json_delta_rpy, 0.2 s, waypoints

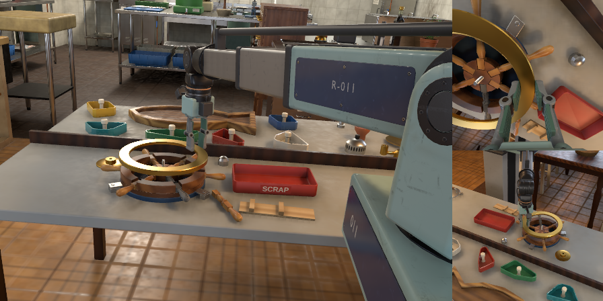R 425 -702 94, 0 0 -100, -74 -67 0, 26. Base. Camera 288 393 500, 5 -93 -36, -100 -7 7

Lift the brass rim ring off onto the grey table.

{"arm": {"position": {"x": 14.4, "y": 3.7, "z": 11.5}, "rotation": {"roll": 0.2, "pitch": -0.3, "yaw": 0.0}, "grip": 0.10}, "base": {"forward": -0.1, "left": 0.0, "turn_left": 0.0}}
